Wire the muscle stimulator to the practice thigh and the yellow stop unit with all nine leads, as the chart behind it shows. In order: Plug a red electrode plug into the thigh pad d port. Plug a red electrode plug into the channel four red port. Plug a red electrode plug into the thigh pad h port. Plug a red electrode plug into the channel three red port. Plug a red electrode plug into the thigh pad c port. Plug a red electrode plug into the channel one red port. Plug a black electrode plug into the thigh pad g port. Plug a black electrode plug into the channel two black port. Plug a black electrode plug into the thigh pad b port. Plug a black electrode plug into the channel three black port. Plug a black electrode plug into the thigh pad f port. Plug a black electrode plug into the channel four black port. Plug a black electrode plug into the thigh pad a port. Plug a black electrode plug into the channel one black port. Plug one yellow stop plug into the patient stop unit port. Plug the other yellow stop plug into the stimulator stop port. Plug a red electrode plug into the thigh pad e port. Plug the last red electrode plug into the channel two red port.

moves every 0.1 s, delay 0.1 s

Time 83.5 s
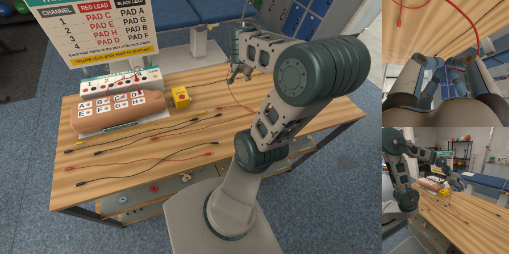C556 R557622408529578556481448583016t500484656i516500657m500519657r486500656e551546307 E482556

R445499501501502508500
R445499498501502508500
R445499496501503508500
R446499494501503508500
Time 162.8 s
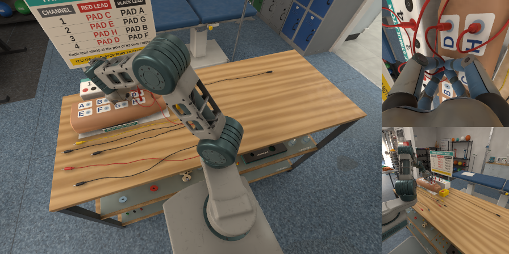C556 R422647395484585550451538421006t500484656i510500654m500510654r484500657e486559329 E482556

hold
Rt500515492i483500489m500485490r523500486
Rt500505496i495500496m500497497r510500493
R500500501t500494500i510500502m500511502r496500499
Rt500490501i515500503m500516504r490500501
Rt500490502i516500504m500517505r490500502
Rt500494501i511500502m500511503r492500501
Rt500499500i508500502m500509502r497500500
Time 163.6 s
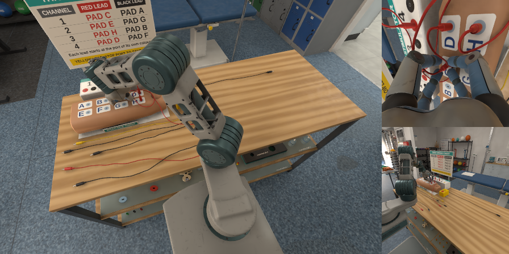C556 R422647395484585551450538422025t500476657i521500656m500520656r477500657e486559329 E482556

Ri507500502m500508503
Ri507500502m500509503r501500500
R501502498
R501501497i507500502m500509503
R501499496i506500502m500509503
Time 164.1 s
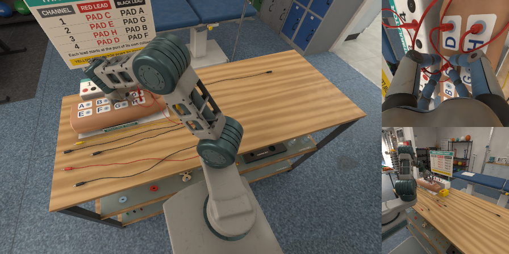C556 R422646395484584551450538422031t500474657i526500657m500524656r474500657e487559329 E482556

R501498496i505500502
Ri503500502
Ri497500500
Ri495500499m500503501
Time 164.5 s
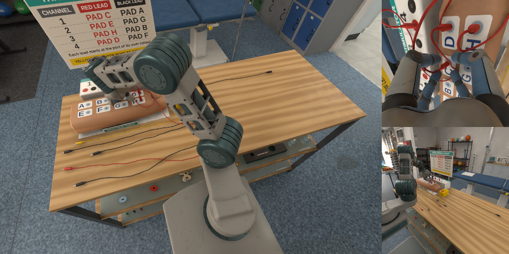C556 R423645394484585551451538422035t500474657i530500659m500529658r475500657e487559329 E482556

hold
R500491498t500498500i499500499m500504501r498500500
R502474494
R505459491500501500500m500499500
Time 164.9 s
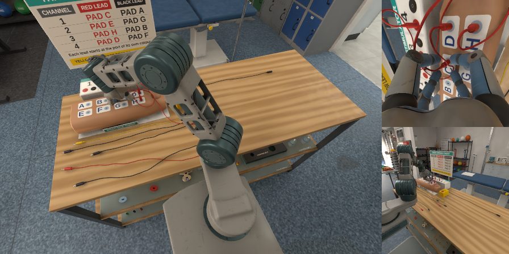C556 R423643393484585551451538422038t500474657i526500658m500531659r474500657e488558328 E482556

R509451488500504500500m500497499
R515453486500508499500m500496499
R522459485501513499500m500497499
R527470486502517499500
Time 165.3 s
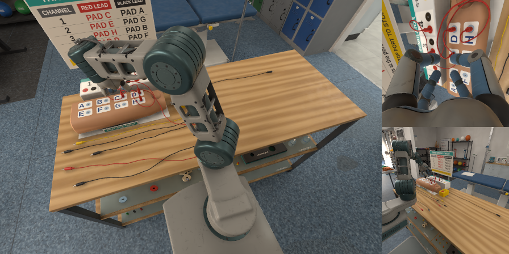C556 R428623388488585552445538426037t500472657i527500657m500528658r473500657e494552322 E482556

R530482488503519498500
R530491490504520498500
R529495491504520498500
R530498491504520498500
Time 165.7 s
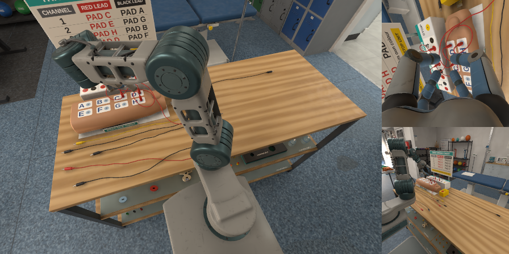C556 R442615382506582557426542448036t500472657i527500657m500527658r473500657e495550316 E482556

R531500491504519498500
R531501490504519498500
R531501490503520498500
R530502490503520498500
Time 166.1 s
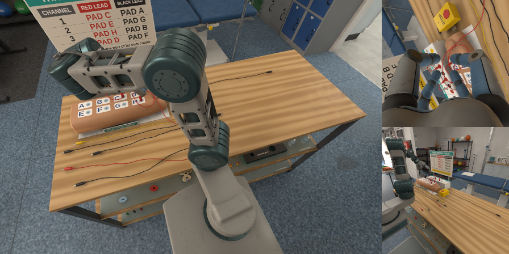C556 R456615378523579557415545473036t500472657i527500657m500527658r473500657e494549314 E482556

R530504491503520497500
R532504491503520497500e490499495
R531505490503520497500e490497493
R530506489503519496500e488498494
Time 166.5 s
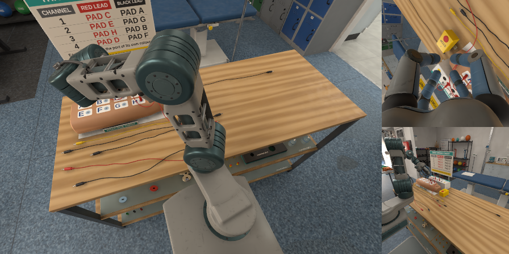C556 R468617375539576552412548496036t500472657i527500657m500527658r473500657e492549313 E482556

R531507490503519495500e487500495
R531510491503519495500e487501495
R530513491504518495500e486502496
R529519491505518495500e484502499
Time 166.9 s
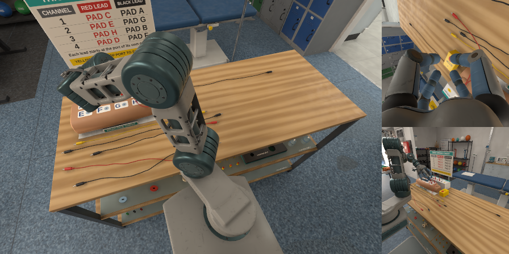C556 R482620370557571543418552522036t500472657i527500657m500527658r473500657e488549311 E482556

R528527492506518494500
R525537495505516495500
R520545498503513496500
R514546500502510497500
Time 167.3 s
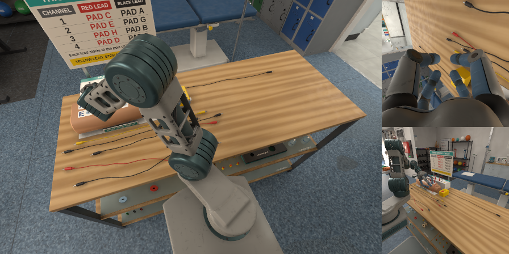C556 R493634367571562532431556546036t500472657i527500657m500527658r473500657e481551313 E482556

R508540500501507499500
R504527501500504500500
hold
R499502500
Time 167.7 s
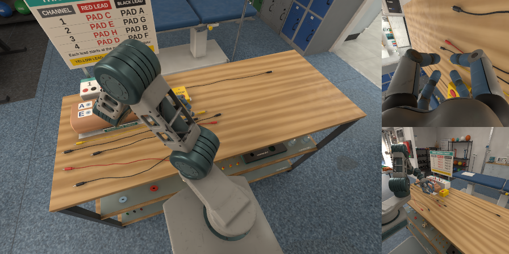C556 R497648367576559526437557553036t500472657i527500657m500527658r473500657e471557320 E482556

hold
R500500500
R507500504500498501500
R520500509500495501500
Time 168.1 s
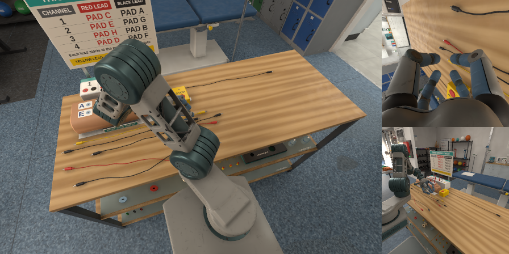C556 R498648368575560527436557552036t500472657i527500657m500527658r473500657e473557320 E482556

R532502513500493501500
R539506516500492500500
R537514516500492500500
R530524514500493500500
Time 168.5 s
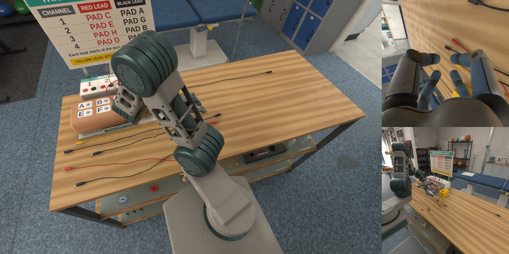C556 R511650373572560534431557545036t500472657i527500657m500527658r473500657e480554322 E482556

R521529510500495501500
R511528505
R504521501
hold
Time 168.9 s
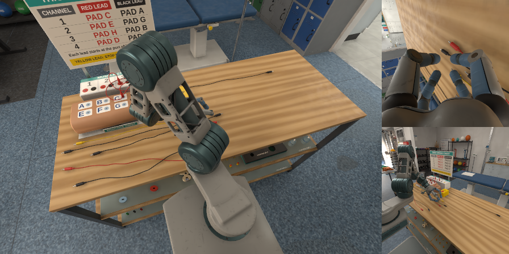C556 R518662377570561538428556541036t500472657i527500657m500527658r473500657e479558330 E482556

R500502500
hold
hold
R508501499500499499500e507501501
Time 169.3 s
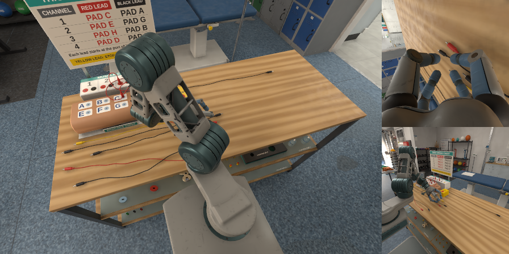C556 R518663377569561538428556541036t500472657i527500657m500527658r473500657e477560332 E482556

R518502497e519501501
R524503496e526501500
R522506496500499500500e521503500
R517509497e512507503
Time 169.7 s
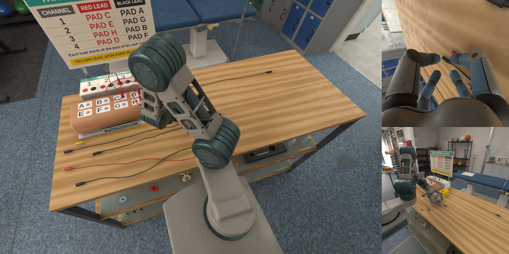C556 R525664376570560539428557541036t500472657i527500657m500527658r473500657e483560332 E482556

R511511498e505507503
R505511499e499509504
R501509500e500507502
R499506500e501506501
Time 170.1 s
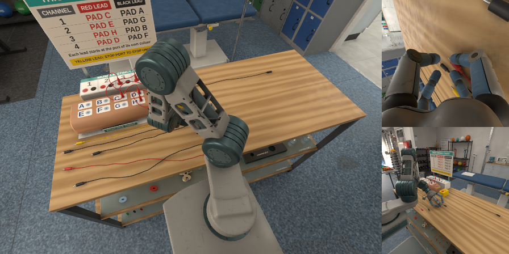C556 R530669375569560540428557540036t500472657i527500657m500527658r473500657e486564333 E482556

R500505500e499504501
R500507500500500500500t500504500i496500500m500496500r505500500e499506501
R500508501t500505500i497500501e499506501
R501509501i499500501m500498501r505500500e499507502
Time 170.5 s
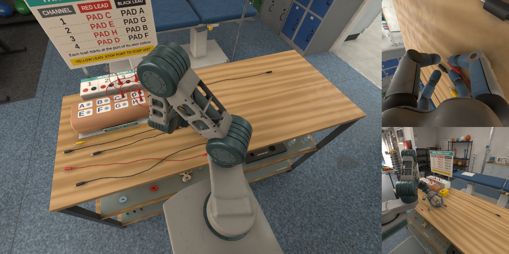C556 R530671375570560540428557541025t500476657i520500655m500519655r476500658e486566334 E482556

Rt500505500i506500502m500500502r505500500e501505501
Rt500505500m500500502r505500500
Rt500501499i501500501m500501501r503500498
R500506501t500501498i499500500m500500499r504500497
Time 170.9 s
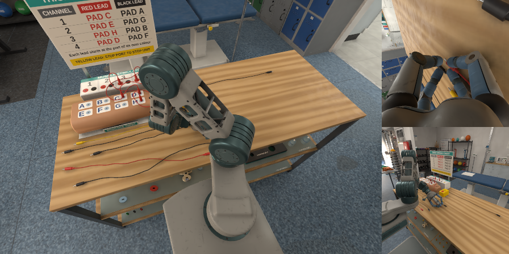C556 R530671375570560540428557541018t500481657i518500655m500517656r481500657e487567333 E482556

hold
R500506501r502500499
hold
Rm500500501
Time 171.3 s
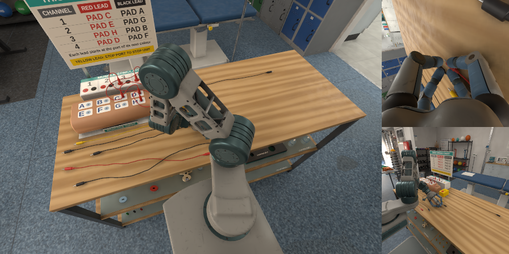C556 R530671375570560540428557541018t500481655i518500654m500517654r484500655e487567333 E482556

hold
R500504501i500500501
R500500501r499500500
R500496501t500499501i501500501m500501501
R500492501e511494495
R500486500i499500500e516492493
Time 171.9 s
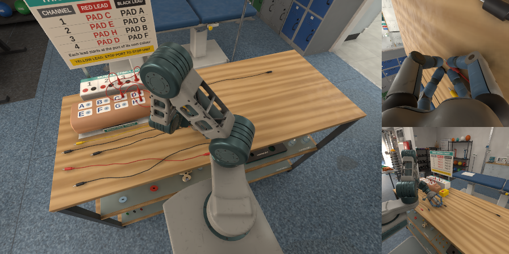C556 R530671375569560540428557540019t500481656i519500656m500519656r483500655e488566333 E482556

R501483500i498500500m500499500e518488492
R500486500t500501500e516491493
R500493500m500498499e506496497
Re501499499
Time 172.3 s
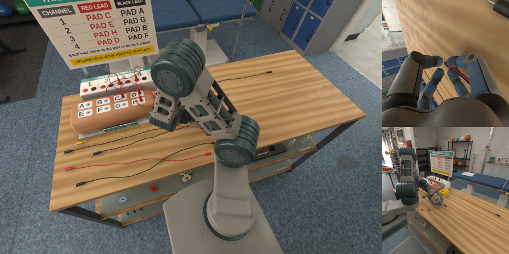C556 R529664375569560540428556540020t500480656i519500656m500519656r483500655e496562329 E482556

Ri498500499r501500500
hold
hold
R500500500
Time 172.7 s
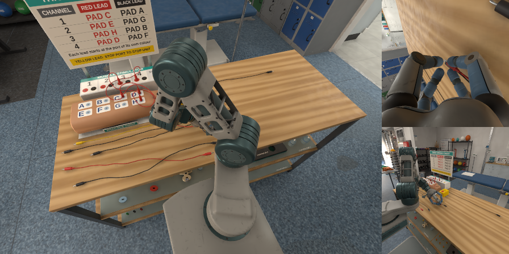C556 R530664375569560540428557540019t500481656i519500656m500519656r483500655e496562329 E482556

Rm500498500
R497494506502499502500t500501500
R490482517505498505500e519491496
R485472526507498509500i498500499e528486496
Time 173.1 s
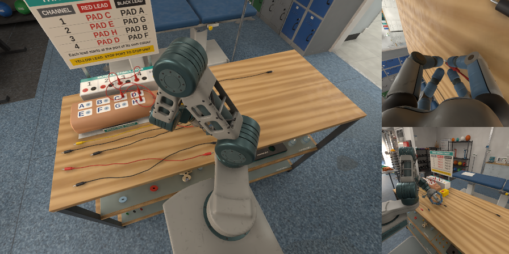C556 R529663376569560541427555541019t500481656i519500656m500519656r484500655e497561329 E482556

R482467530509498511500i497500499m500497499e529484495
R477467528511498512500
R472468523511499514500
R467471516511500515500r501500500
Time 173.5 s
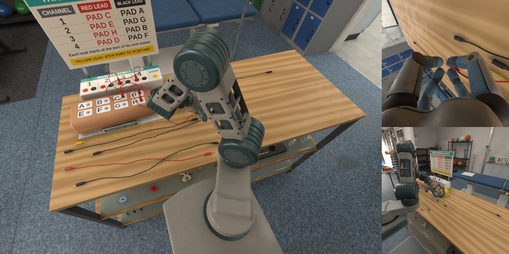C556 R521650388558564550419538544018t500482656i519500656m500518656r484500655e508555327 E482556

R463474511510501516500
R459478507509502516500
R458481504508503516500
R459484500507504517500
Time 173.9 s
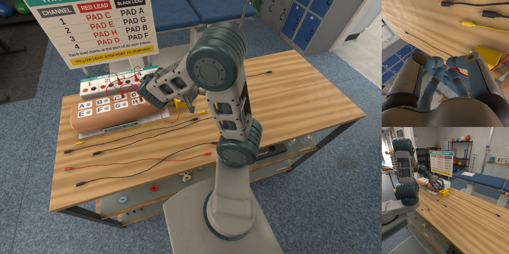C556 R505639394543568559414511550018t500482656i518500656m500518656r485500655e513551323 E482556

R461485494506505517500t500501500
R462487491505505517500
R463488490505505517500
R464490489504505517500i497500499m500497499
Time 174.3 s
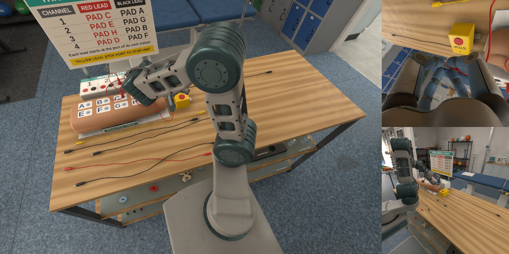C556 R487632392530572563418485556017t500482656i518500656m500518656r485500655e513550320 E482556

R466491488503505517500
R464492490503506517500
R461492495502506517500
R456493501501506517500
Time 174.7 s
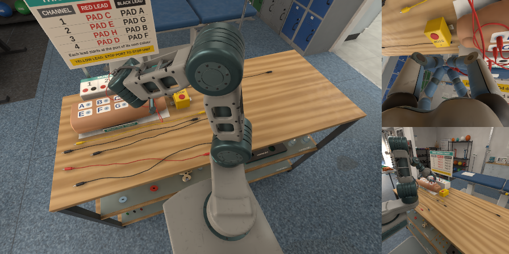C556 R471628387516574565430462561017t500483656i518500656m500518656r485500655e512549318 E482556

R452494506501506517500
R449495508501506517500
R448495509500506516500
R448495510500506516500
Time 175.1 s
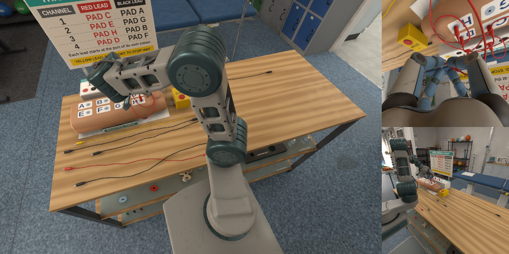C556 R448625390502576565451445567017t500483656i518500656m500518657r485500655e500552320 E482556

R448496509500506516500
R448496509499506517500
R448497510499506517500
R448498510498506516500
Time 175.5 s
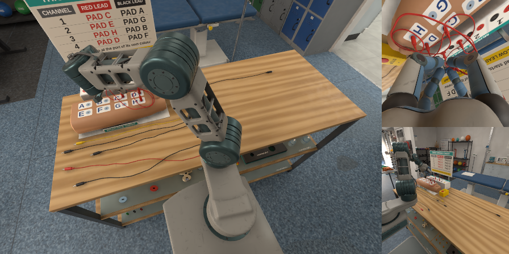C556 R425623394491576564472436572017t500483656i518500656m500518657r485500655e487557323 E482556

R447499509498507516500
R448500509498507516500
R448501510497507516500
R448504510496507516500
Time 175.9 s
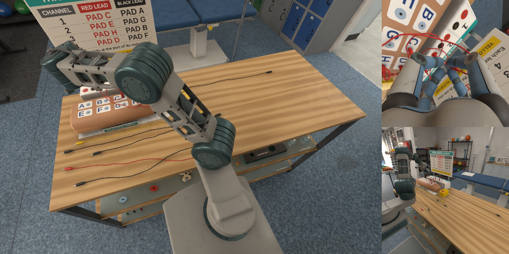C556 R405623397482576563493435576017t500483656i518500656m500518657r485500655e476562325 E482556

R448507510495508515500
R455514508495509512500
R466522506494508508500
R480524504495507504500
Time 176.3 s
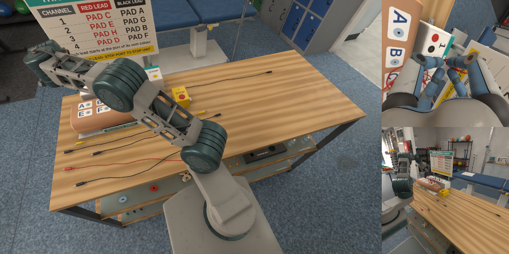C556 R383626401474576560515442580017t500483656i518500656m500518657r485500655e460574327 E482556

R492522503496505501500
R498515501497503499500
R501507501
hold
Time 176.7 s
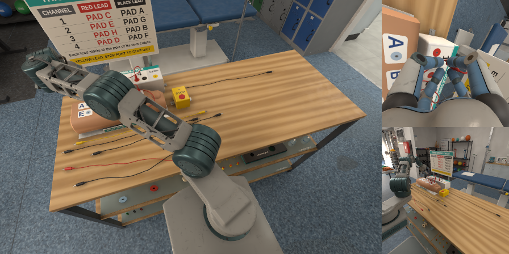C556 R378635402477579556524448582017t500483656i518500656m500518657r485500655e451582328 E482556

hold
hold
hold
hold
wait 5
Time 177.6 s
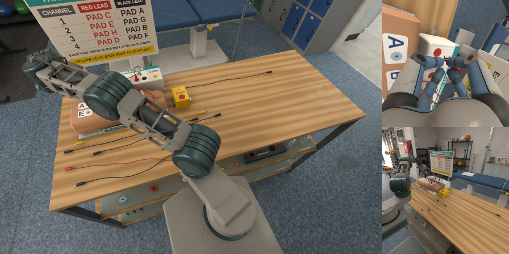C556 R378636402477580556524448582017t500483656i518500656m500518657r485500655e451582328 E482556

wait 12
R500501499
R499506499501500502500e505502502
R498512498503500503500e507505502
R499516499503500503500e508502501
R499516498502499503500e509501502
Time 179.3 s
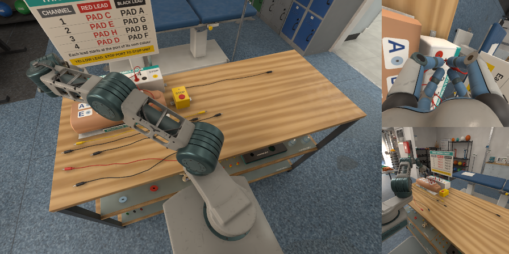C556 R377640401475577559525447581017t500483656i518500656m500518657r485500655e453583329 E482556

R499512498
R501508500501500501500
hold
R500501500
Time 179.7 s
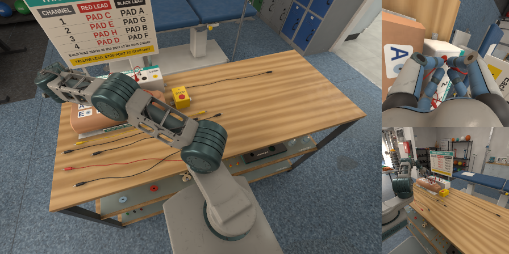C556 R377644401473576560526446580017t500483656i518500656m500518657r485500655e455584329 E482556

hold
hold
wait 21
R500501501499500499500t500501500i496500499m500496499r502500500
R501502502498500499500t500501499i495500498m500495498
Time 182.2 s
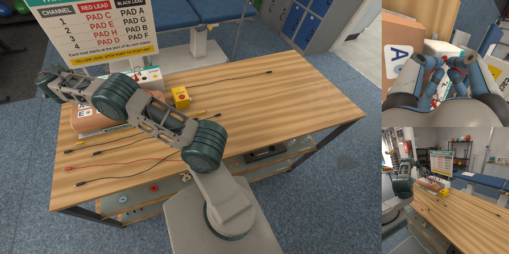C556 R377644401473576560526446580017t500483656i518500656m500518657r485500655e455584329 E482556

R501502502t500502499r503500500
R501501502i495500498m500494498
R500501502
R500502501
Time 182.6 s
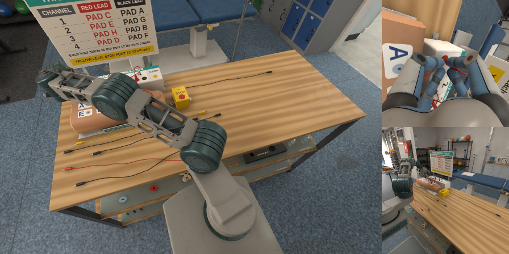C556 R377645402474577558526447581014t500484655i518500656m500518657r487500655e454585330 E482556

R500502501
hold
hold
R501501500
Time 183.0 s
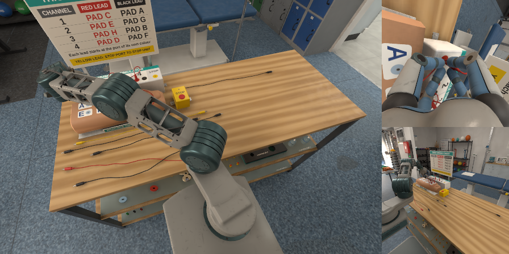C556 R377645403474577558526447581014t500485655i517500656m500518657r488500655e454585330 E482556

R501501500
hold
hold
hold
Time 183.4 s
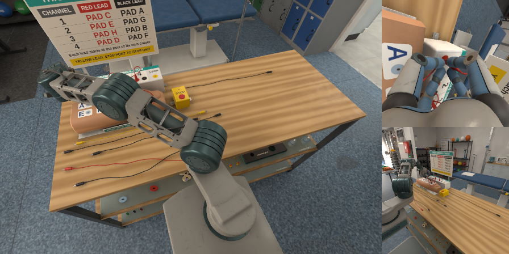C556 R377645403474577559526447581014t500485655i518500656m500517657r488500655e454585331 E482556

hold
hold
hold
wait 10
R498501499
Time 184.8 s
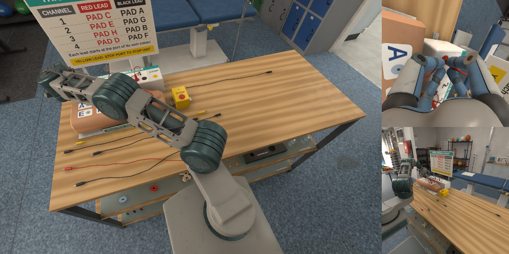C556 R377646403474577558526447581014t500485655i518500656m500517657r488500655e454585331 E482556

R497502499
R498502499
R500502500i495500498
R502502501
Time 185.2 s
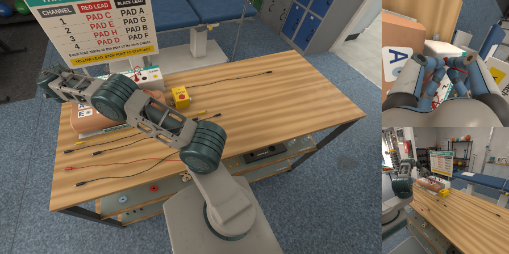C556 R377646402474577559526447581013t500485655i517500656m500517657r488500655e454585330 E482556

R504502502
Rt500501500
R502500501
hold
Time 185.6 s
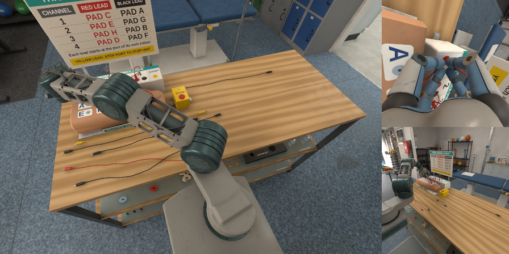C556 R378646402474577558526447581010t500485655i515500656m500514656r488500655e454585331 E482556

Rm500498499
Rr501500499
hold
R500500501
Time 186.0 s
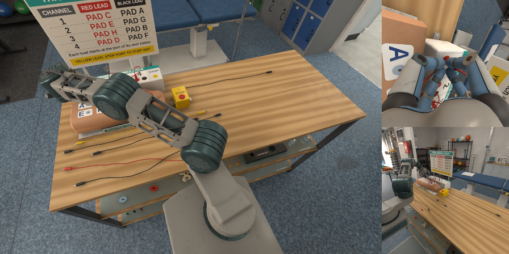C556 R378646402474577558526447581009t500486655i515500656m500514655r488500655e455585331 E482556

R497500500
R496501498
R497501498
hold
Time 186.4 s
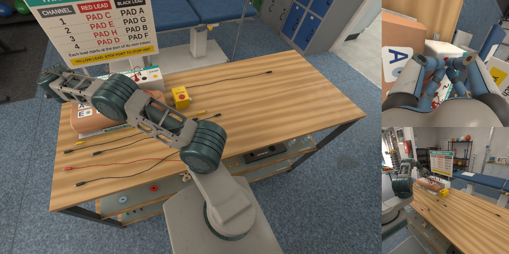C556 R377646402474577558526447581009t500486655i515500655m500514655r488500654e454585330 E482556

R502501501
R504501502
hold
Ri497500499
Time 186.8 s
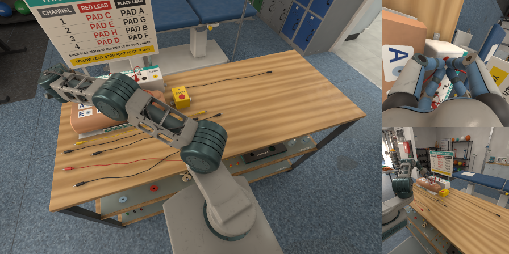C556 R377647402474577558526447581009t500486655i515500655m500514655r488500654e454585331 E482556

R499500500m500498499
hold
R499501500
Rr501500500
